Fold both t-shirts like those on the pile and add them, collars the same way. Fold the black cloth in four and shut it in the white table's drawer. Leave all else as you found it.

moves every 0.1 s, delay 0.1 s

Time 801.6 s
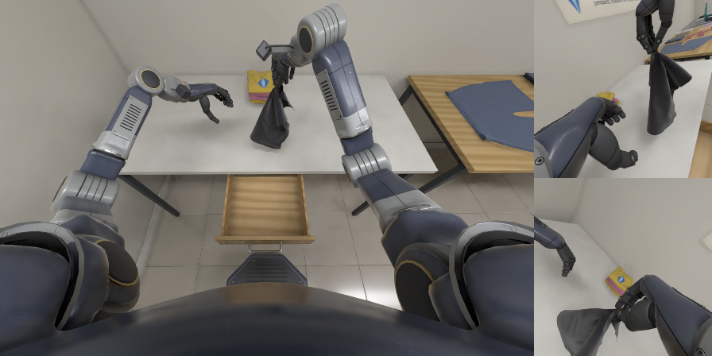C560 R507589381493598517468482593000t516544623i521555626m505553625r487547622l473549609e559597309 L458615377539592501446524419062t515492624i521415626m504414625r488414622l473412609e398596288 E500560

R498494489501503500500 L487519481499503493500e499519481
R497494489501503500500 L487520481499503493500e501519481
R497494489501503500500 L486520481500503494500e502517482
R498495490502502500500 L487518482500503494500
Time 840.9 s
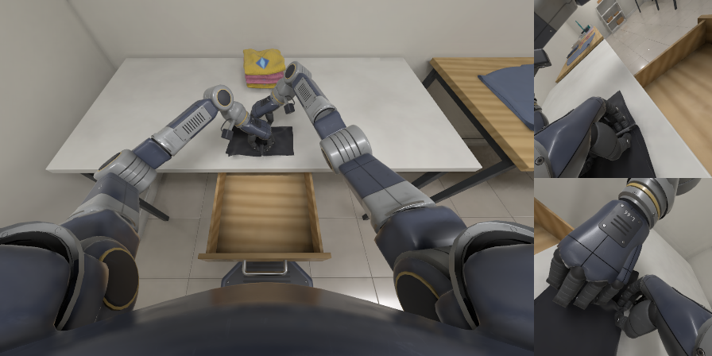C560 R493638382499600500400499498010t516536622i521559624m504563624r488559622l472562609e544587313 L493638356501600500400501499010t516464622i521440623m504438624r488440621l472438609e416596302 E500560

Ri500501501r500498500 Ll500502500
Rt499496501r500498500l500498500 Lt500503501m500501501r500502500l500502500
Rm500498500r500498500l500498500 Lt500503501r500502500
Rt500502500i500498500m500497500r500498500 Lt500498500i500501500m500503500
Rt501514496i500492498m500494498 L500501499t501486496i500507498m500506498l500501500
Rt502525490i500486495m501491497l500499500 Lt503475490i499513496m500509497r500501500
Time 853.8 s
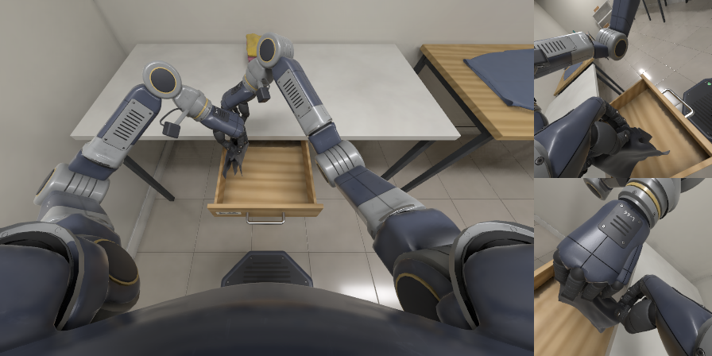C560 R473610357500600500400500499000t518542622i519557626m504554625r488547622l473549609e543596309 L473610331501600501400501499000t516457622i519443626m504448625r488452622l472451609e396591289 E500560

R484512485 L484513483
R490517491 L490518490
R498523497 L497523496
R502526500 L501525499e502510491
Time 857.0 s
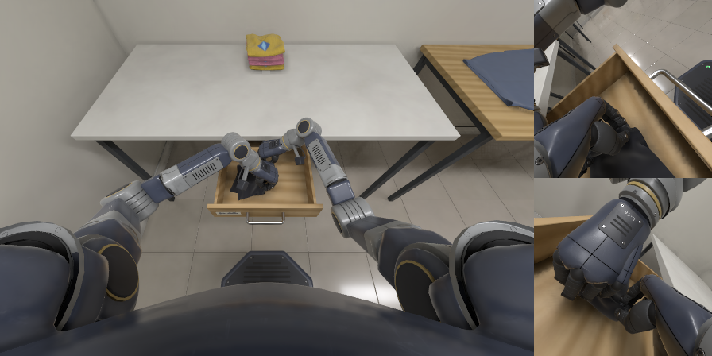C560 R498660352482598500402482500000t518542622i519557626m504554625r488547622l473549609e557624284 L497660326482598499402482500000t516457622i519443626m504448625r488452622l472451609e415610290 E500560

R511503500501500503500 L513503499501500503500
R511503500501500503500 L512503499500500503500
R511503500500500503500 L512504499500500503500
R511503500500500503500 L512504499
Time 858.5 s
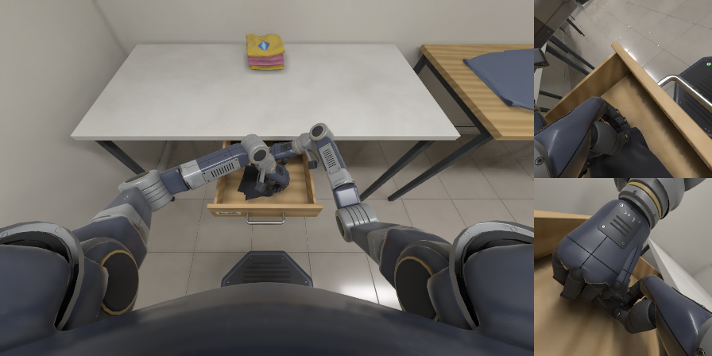C560 R505663352476597500403476499000t518542622i519557626m504554625r488549622l472550609e560625282 L505663326476597500403476500000t517457622i521443626m504447625r487451622l472449610e422608296 E500560

R501499499t496472502i501522499m500518500r500522499l501520499 Lt498530502i499479499m500482500r500479500l502477499
R502499499t498478502m500514500r501512499l502512499 L501499500t499522501m500485500r501492498l502486498
Rt500492500i500507500m500506500r501505499l502507499 Lt500508500i500493500m500492500r501496498l502493498
R501499499 L501499499
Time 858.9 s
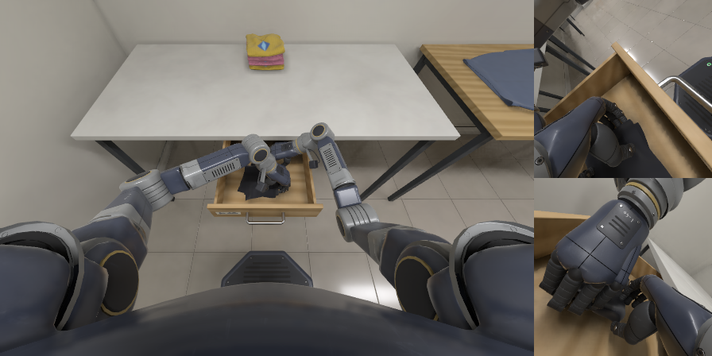C560 R506663352476597500403476499045t515517624i521577625m504575625r487576622l471576610e560625282 L505663326476597500403476500043t515483624i521424625m504426625r487425623l472423610e423608296 E500560

Rt500501500 L502499499
R501499499 Ll500499500
R501499499 L501499499
R501499499 L501498499
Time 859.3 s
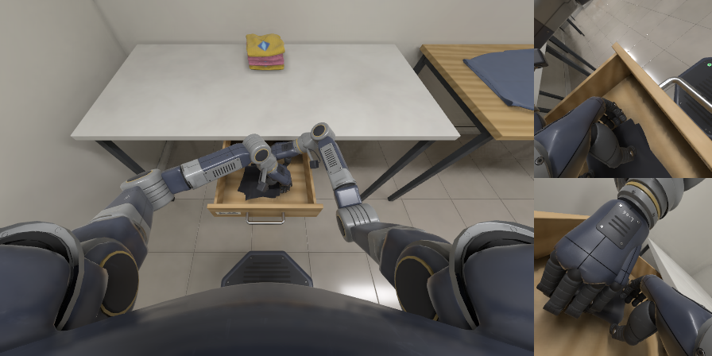C560 R506663352476597500403476499048t515515624i521578625m504578625r488578621l472580610e560625282 L506663326476597500403476500047t515485624i521422625m504422625r487422621l473420609e423608296 E500560

R502499499
R502498499e504499501 L501498500
R500492499500500499500e504498502 L501493499500499499500
R499486499500500497500 L500486499500499498500
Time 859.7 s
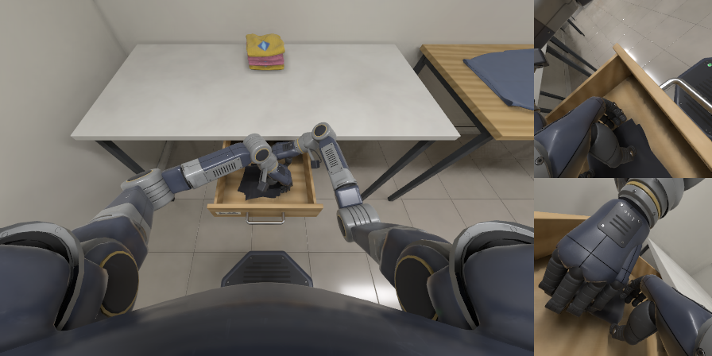C560 R507662352476597500403476500048t515516625i521578625m504578625r488578621l472580610e561625282 L506662326476597500403476500047t515485624i521422625m504422625r487421621l473420609e423608297 E500560

R499483499500500496500 L499483499500500497500
R499483498500500497500 L499483499500500497500
R499483499500500497500 L499483499500500497500
R500483499500500496500 L499483500500500496500
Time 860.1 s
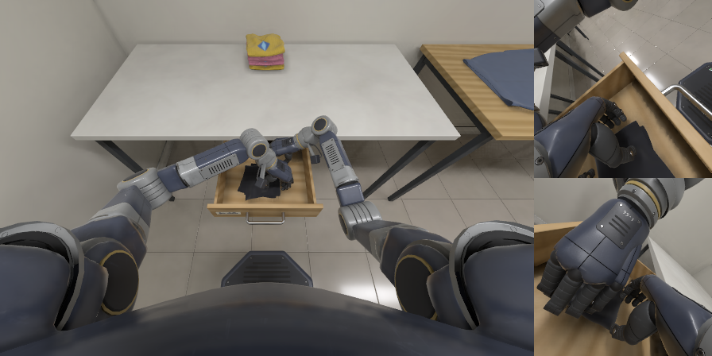C560 R507656352480598500402480500048t515516625i521578625m504578625r488578621l472580610e561624283 L507656326480598500402480499047t515485624i521422625m504422625r487421621l473420609e422607297 E500560

R499483499500500496500 L499484500500500496500e494495501
R500483499500500497500 L497483499500500497500
R505484497500503498500 L488484499500498497500
R511484495500506499500 L478485499501496496500
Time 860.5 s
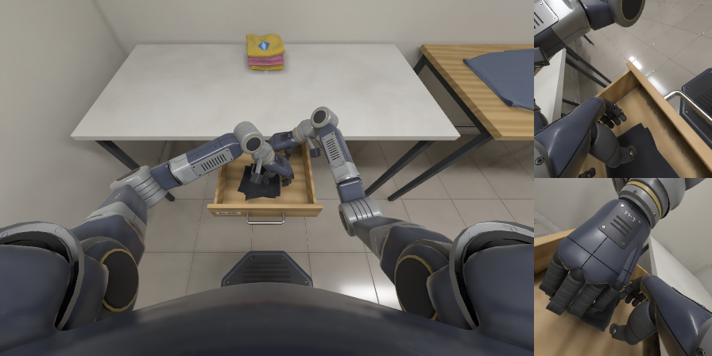C560 R507649352486599500401486500048t515516625i521578625m504578625r488578621l472580610e562622285 L506648326485599500401485499047t515485624i521422625m504422625r487421621l473420609e419605297 E500560

R513485494500506499500 L473485498501495496500
R513485495500506499500 L472485498500495496500
R513485495499506499500 L472486499500495496500
R513485495499507499500 L472486498500495496500
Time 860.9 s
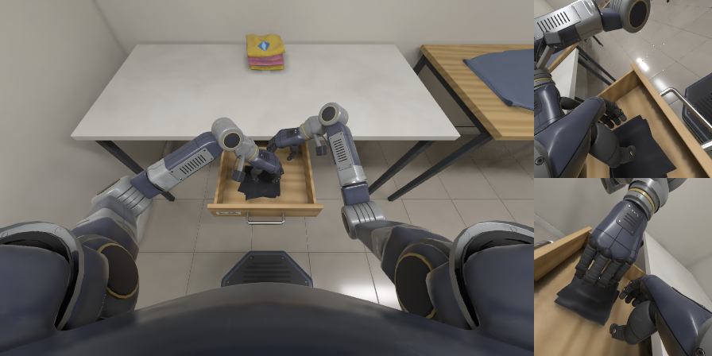C560 R512642350487599502401487509048t515516625i521578625m504578625r488578621l472580610e563624283 L496642326492600500401492492047t515485624i521422625m504422625r487421621l473420609e409607289 E500560

R513485494500507499500 L473486498500495496500e481500481
R513485494500506499500 L473485499500495496500
R512485495500506499500 L472485499501496497500
R513485495500506499500 L473486498501496496500
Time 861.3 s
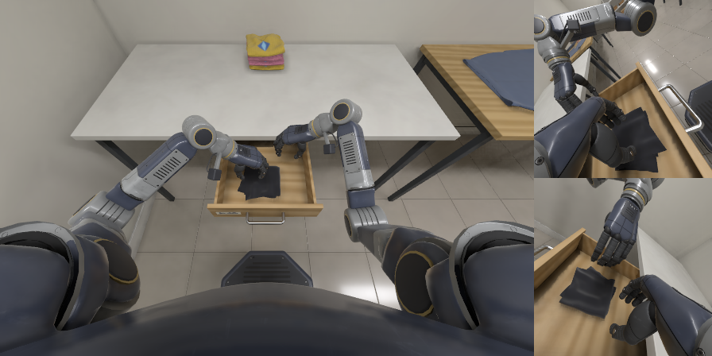C560 R518635348489599502402489519048t515516625i521578625m504578625r488578621l472580610e565625281 L484636326499600500401499484047t515485624i521422625m504422625r487421621l473420609e401608279 E500560

R513485494499506499500 L473486499500495496500
R513485495499507499500 L473485499500495496500
R513485495500507499500 L473485498500495496500
R512486495500506499500 L475487498500496497500
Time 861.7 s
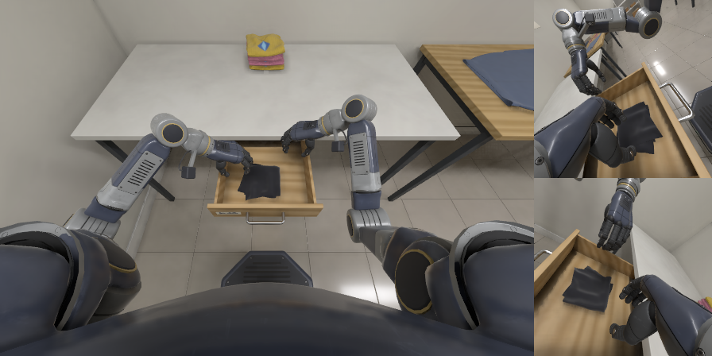C560 R524629346491600503405490529048t515516625i521578625m504578625r488578621l472580610e567625280 L472629325505600502403505478047t515485624i521422625m504422625r487421621l473420609e396610269 E500560

R508491497 L484492499500498498500
R503497499 L495497499500499500500
hold
hold
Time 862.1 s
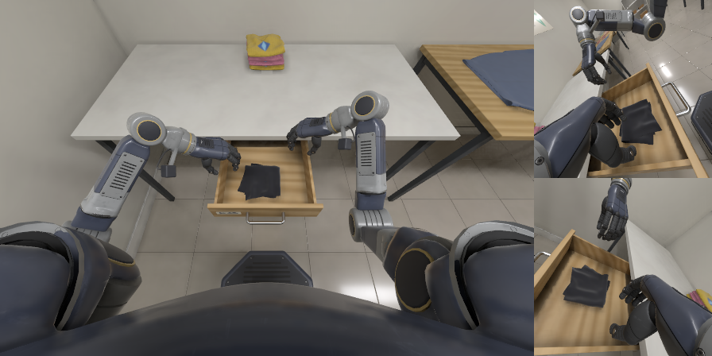C560 R528625346492600503406491534048t515516625i521578625m504578625r488578621l472580610e568624280 L465626325508600502404509473047t515485624i521422625m504422625r487421621l473420609e394610264 E500560

hold
hold
Lt504497501i501496500
Lt528484499i502481499m500488502r500496501
Lt549462487i503459491m500461500r499480500l497491498
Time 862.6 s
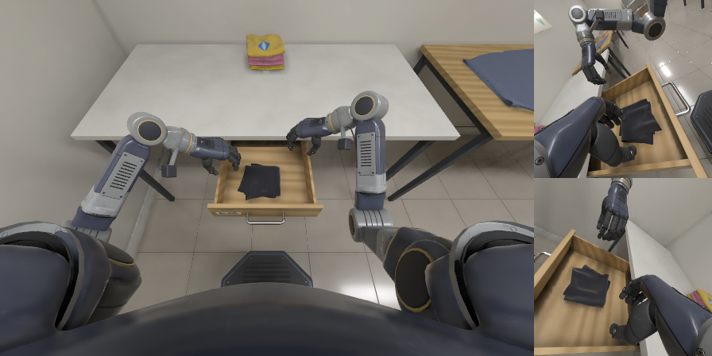C560 R527625345492600503406491534048t515516625i521578625m504578625r488578621l472580610e568625280 L465626325508600502404508473047t518483625i521420625m504422625r487421621l473420609e394610264 E500560

Lt548442469i505445475m500440488r497457494l493482495
Lt521434456i504460477m501443477r496446480l490468485
Lt492446461i502480485m501465478r496458477l491469480
Lt485470478i501490491l495479484
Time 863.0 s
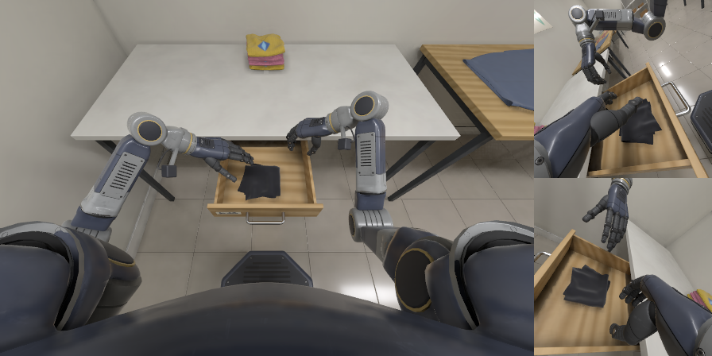C560 R527625345492600503406491534048t515516625i521578625m504578625r488578621l472580610e568625280 L465626325508600502404508473042t573417589i526364604m504356611r484370611l464393600e394610264 E500560

Lt490490493i499498499m500497497
Lt497506506i494520517m499522515r500507506l499499499
Lt494521513i490554529m499569520r502545521l501518512
Lt484535512i492580523m501599487r506588503l510561512
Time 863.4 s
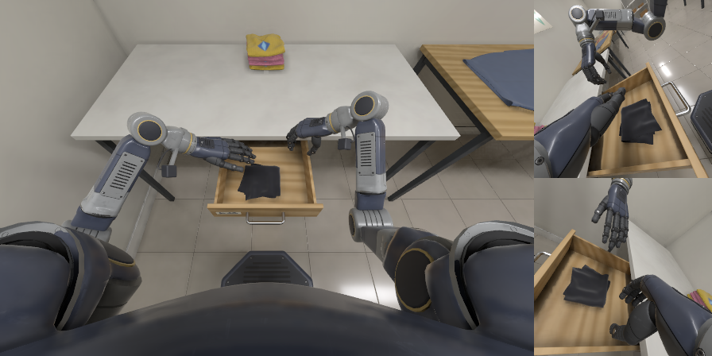C560 R527625345492600503406491534048t515516625i521578625m504578625r488578621l472580610e568625280 L465626325508600502404508473020t558402580i522370611m504362615r482363604l461380589e394610264 E500560

Lt471544501i497570507m502579458r507587464l516577483
Lt471537496m503537456r505553447l513558462
Lt481523494l509521462
Lt490510495i500501500m500502493l503503485
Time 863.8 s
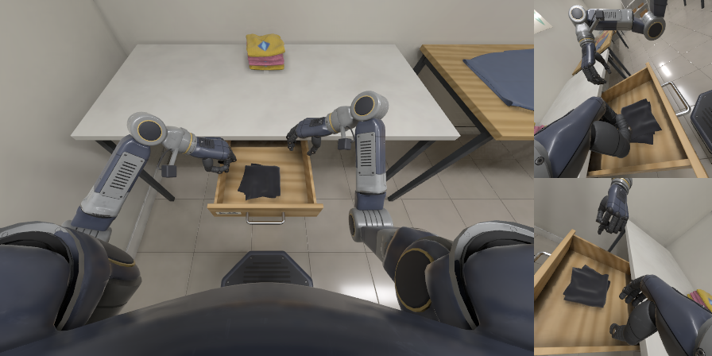C560 R527625345492600503406491534048t515516625i521578625m504578625r488578621l472580610e568625280 L465626325508600502404508473000t530448586i517454624m506456581r490459573l476461571e394610264 E500560

Lt494504496i500498501m500500495r500500497l501500494
L503503498500501500500t495502497i500499500r500500499e499499501
L508510496500504500500t499501498i500501500l500499497e502502501
L512516495500506500500t499501498e505505500
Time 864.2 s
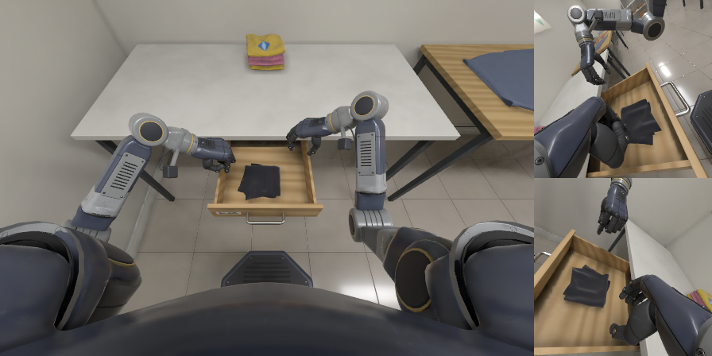C560 R527625345492600503406491534048t515516625i521578625m504578625r488578621l472580610e568624280 L465627325508600502404508475000t523456582i517452624m506456575r490460567l478462561e394610264 E500560

L513517495500506499500t499500498
L512517494500506499500t498500499
L512517494500506500500
L513516494501506500500
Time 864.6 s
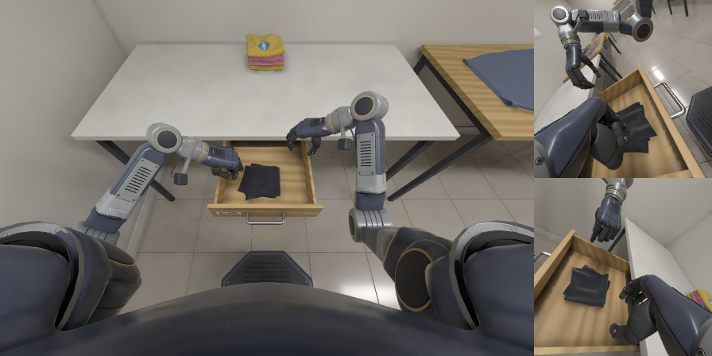C560 R527625345492600503406491534048t515516625i521578625m504578625r488578621l472580610e567625280 L471635322509600501402509484000t521456580i517452624m506456575r490460566l477461559e396613264 E500560

L513516494500506500500
L512516494500506500500
L512517494500506500500
L510516496500504500500
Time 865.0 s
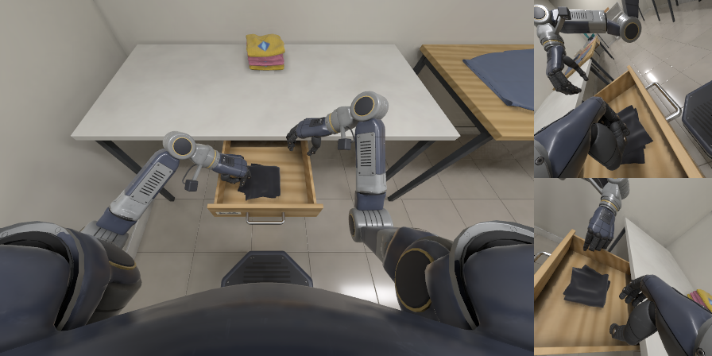C560 R527626345492600503406491534048t515516625i521578625m504578625r488578621l472580610e567625280 L476642320509600500401509493000t521456580i517452624m506456575r490460566l477461559e399615265 E500560

L506515497
L503516498
L502516499
L502515499e502503497
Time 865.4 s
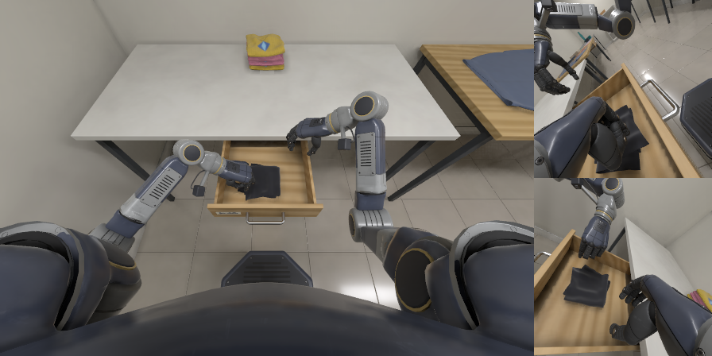C560 R527625345492600503406491534048t515516625i521578625m504578625r488578621l472580610e567625280 L479650319509600500400509496000t521456580i517452624m506456575r490460566l477461559e402618263 E500560

L502515500501500500500e501502498
L502515499
L502515499
L503515499
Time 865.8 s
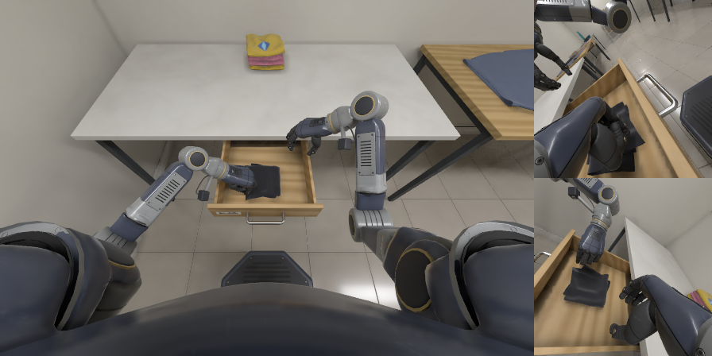C560 R527625345492600503406491534048t515516625i521578625m504578625r488578621l472580610e567624280 L480656319509600500400509496000t521456580i517452624m506456575r490460566l477461559e403619262 E500560

L503515499
L502512499
hold
L500501499
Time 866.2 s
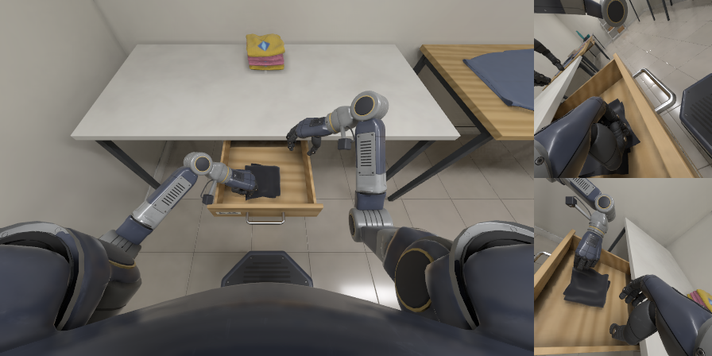C560 R527625345492600503406491534048t515516625i521578625m504578625r488578621l472580610e567624280 L481662320509600500400509496000t521456580i517452624m506456575r490460566l477461559e405621260 E500560

hold
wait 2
L500501500
L500503500
L500503499
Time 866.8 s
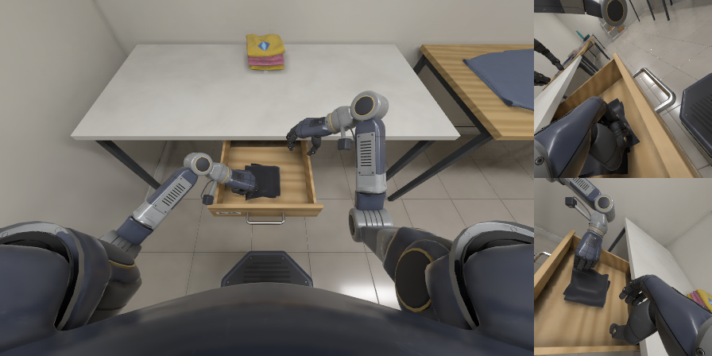C560 R527625345492600503406491534048t515516625i521578625m504578625r488578621l472580610e567624280 L481663320509600500400509496000t521456580i517452624m506456575r490460566l477461559e405621260 E500560

L500503499
L500503499
L500503499
L499503499
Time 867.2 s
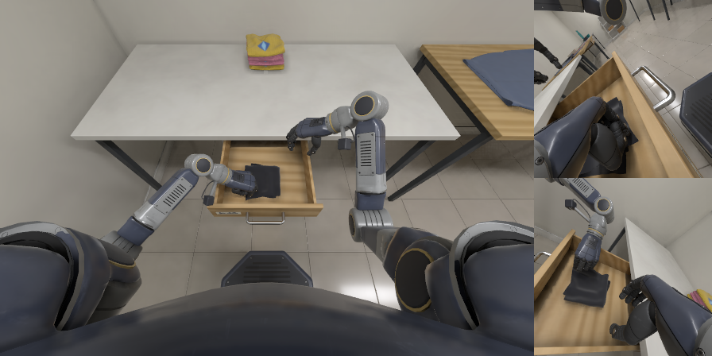C560 R527625345492600503406491534048t515516625i521578625m504578625r488578621l472580610e567624280 L481664320509600500400509496000t521456580i517452624m506456575r490460566l477461559e406622260 E500560

L499503500
L500503500
L500503499
L500503499
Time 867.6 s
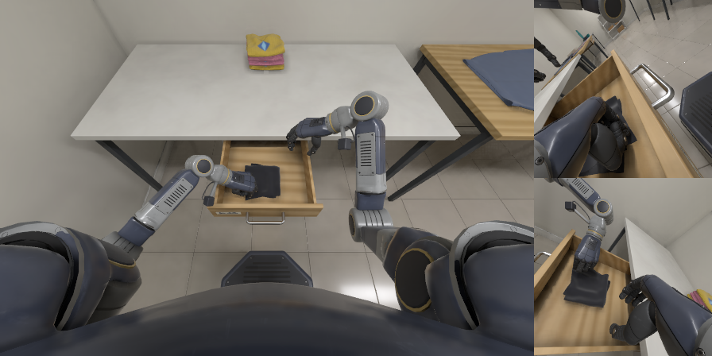C560 R527625345492600503406491534048t515516625i521578625m504578625r488578621l472580610e567624280 L481666320509600500400509496000t521456580i517452624m506456575r490460566l477461559e406622259 E500560

L500502499
L500502499
L500503500
L500503500
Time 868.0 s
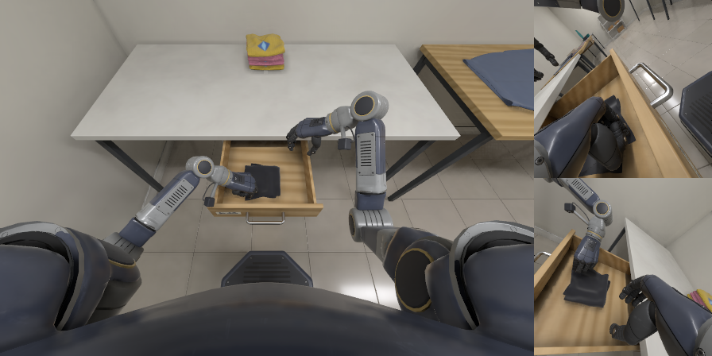C560 R527625345492600503406491534048t515516625i521578625m504578625r488578621l472580610e567624280 L480667320509600500400509496000t521456580i517452624m506456575r490460566l477461559e406622259 E500560

L500503499
L499504499
L500500499
Li500498501
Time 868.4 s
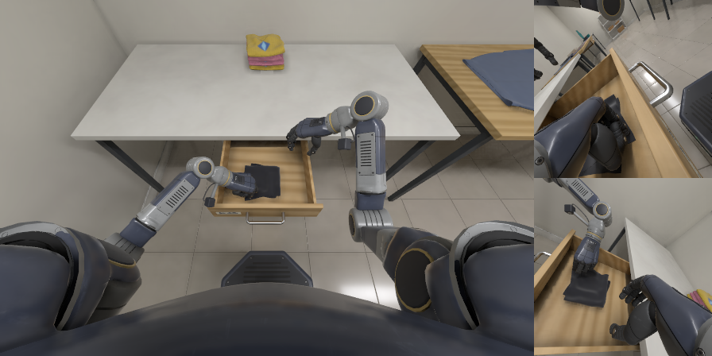C560 R527625346492600503406491534048t515516625i521578625m504578625r488578621l472580610e567625281 L480668320509600501401509496000t521456580i517453624m506456575r490460566l477461559e407623259 E500560

L500500499
hold
hold
hold
Li499499500
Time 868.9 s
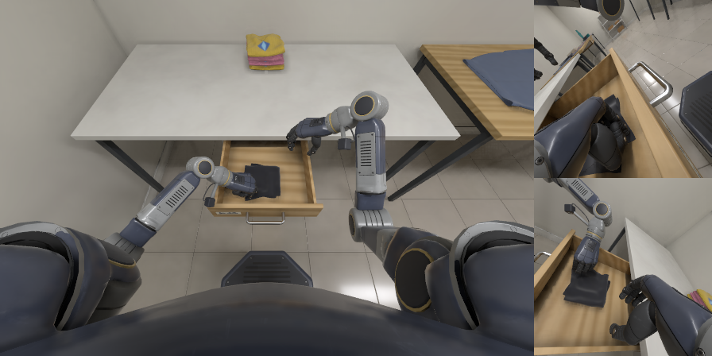C560 R527625345492600503406491534048t515516625i521578625m504578625r488578621l472580610e567625280 L480668320509600500400509496000t521456580i518452624m506456575r490460566l477461559e407623259 E500560

hold
L499501499i499498501
Li499498501
L499501500
L498502501
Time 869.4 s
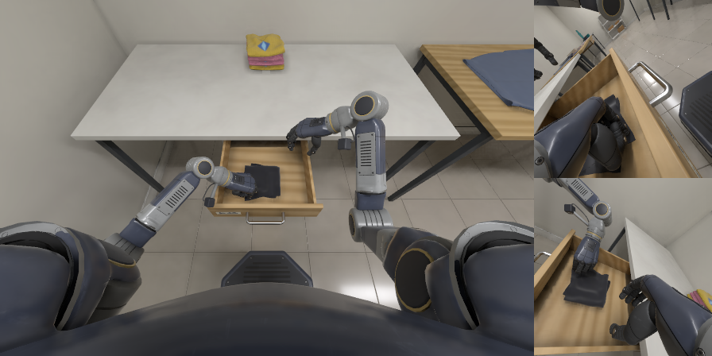C560 R527625345492600503406491534048t515516625i521578625m504578625r488578621l472580610e567625280 L480668320509600500400509496000t521456580i517453624m506456575r490460566l477461559e407623259 E500560

L497501502i500498501
L496501502
L496500502
L495500503500500500500
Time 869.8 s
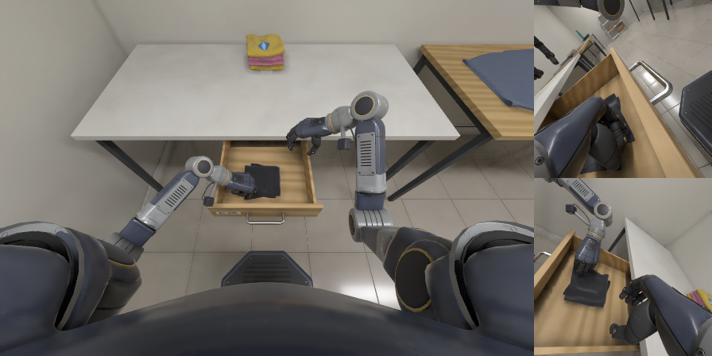C560 R527625346492600503406491534048t515516625i521578625m504578625r488578621l472580610e567625280 L480668320509600500400509496000t521456580i517452625m506456575r490460566l477461559e406622259 E500560

L496500503i499500500
L496500503
L496500502
L496499502i500501500
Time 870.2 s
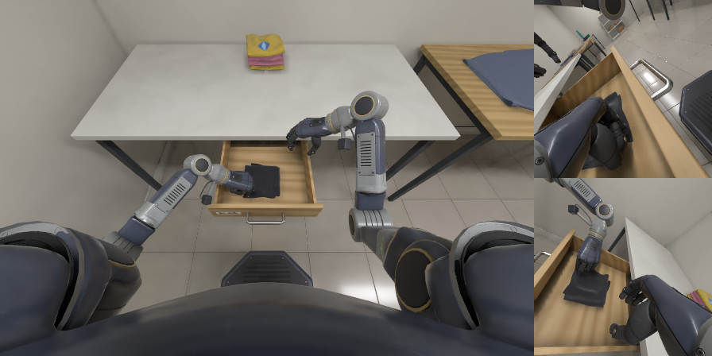C560 R527625345492600503406491534048t515516625i521578625m504578625r488578621l472580610e567624280 L478668322509600500401509496000t521456580i517451625m506456575r490460566l477461559e406622260 E500560

L496500502
L496500502i500501500
L496499502i500501500
L497499502
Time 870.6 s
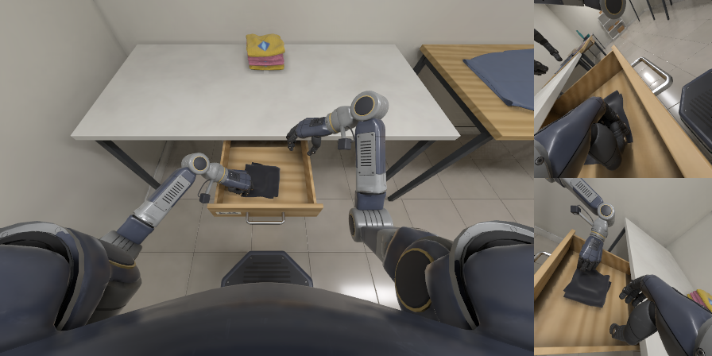C560 R527625345492600503406491534048t515516625i521578625m504578625r488578621l472580610e567624280 L476668323509600500401509496000t521456580i517451625m506456575r490460566l477461559e405621260 E500560

L497500502
hold
hold
L500495499
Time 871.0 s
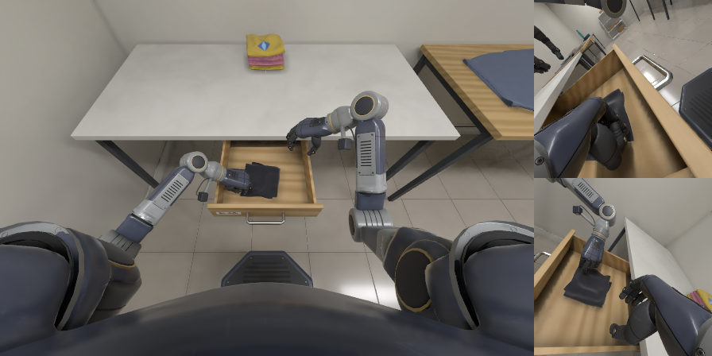C560 R527625345492600503406491534048t515516625i521578625m504578625r488578621l472580610e567624280 L475668324509600500401509496000t521456580i517452624m506456575r490460566l477461559e405621260 E500560

L500490499
L500488499
L500488499
L500488499
